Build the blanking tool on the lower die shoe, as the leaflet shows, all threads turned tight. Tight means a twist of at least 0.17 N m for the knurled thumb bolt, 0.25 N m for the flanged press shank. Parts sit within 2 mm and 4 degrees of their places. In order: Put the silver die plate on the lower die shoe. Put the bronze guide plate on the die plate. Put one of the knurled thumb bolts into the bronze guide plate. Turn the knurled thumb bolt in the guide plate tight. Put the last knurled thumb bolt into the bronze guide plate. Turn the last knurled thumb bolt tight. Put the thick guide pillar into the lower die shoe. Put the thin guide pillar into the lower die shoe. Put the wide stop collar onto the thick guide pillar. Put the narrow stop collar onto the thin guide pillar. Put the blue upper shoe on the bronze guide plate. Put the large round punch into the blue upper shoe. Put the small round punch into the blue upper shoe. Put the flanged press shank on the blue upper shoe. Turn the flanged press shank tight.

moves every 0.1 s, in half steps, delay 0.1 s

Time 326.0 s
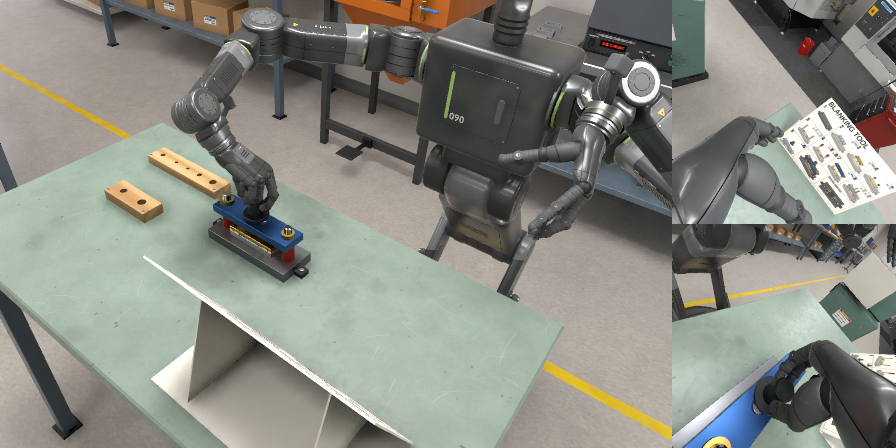C539 R468672475500600500592500462024t514527624i524566625m506567625r490540560l479539554e467612550 L575613408412547497476460589096t515512623i521394624m504394625r487393622l472396602e666630408

R500498502498608502500
R500498502500600502500e515484579
R500498502498588500500r500501498l500501498
R500498502498578502500e513484544
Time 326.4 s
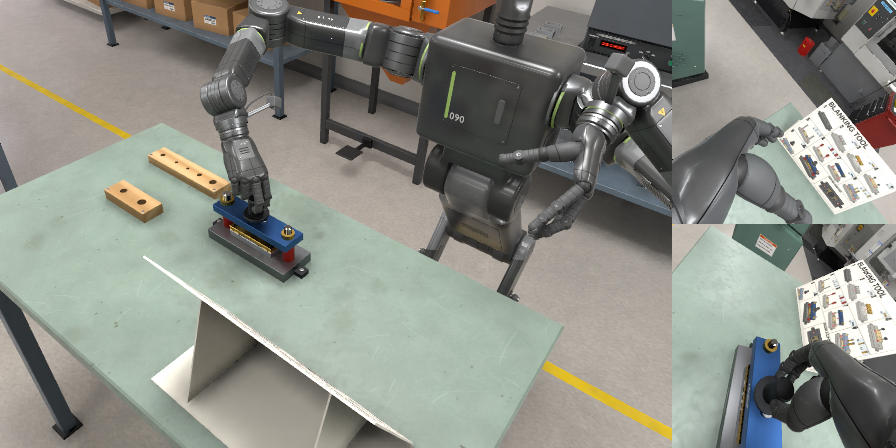C539 R468672476500600501541501409024t515528624i524567625m506567625r490541558l478540552e469610569 L575613408412547497476460589096t515512623i521394624m504394625r487393622l472396602e666630408

R500498502500574502500
R500498502500572500500i499489498r499501499l500501500
R500498502500570500500e503500507
R500498502500572502500
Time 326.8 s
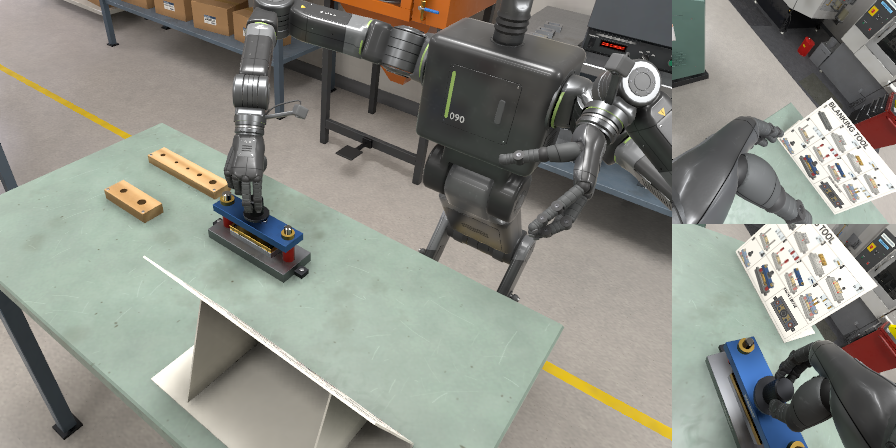C539 R468672476501600500488500401024t515528624i524567625m506567625r490542556l478542551e471607576 L575613408412547497476460589096t515512623i521394624m504394625r487393622l472396602e666630408

R500498502500576502500
R500498500500580500500
R500498500500588500500t501517495i497489497r500501500
R500498502500602500500e488478417
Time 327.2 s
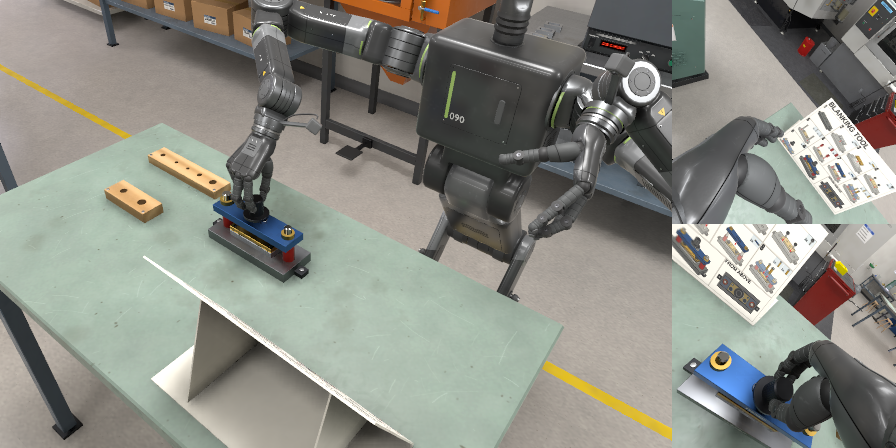C539 R468672476500600500437500422024t516528624i525567626m506566625r489542556l478542551e470607573 L575613408412547497476460589096t515512623i521394624m504394625r487393622l472396602e666630408

R498498502500610500500
R498498502500612500500e496476388
R498498502502612500500
R500498502502614500500t501519494m500492497e511488390
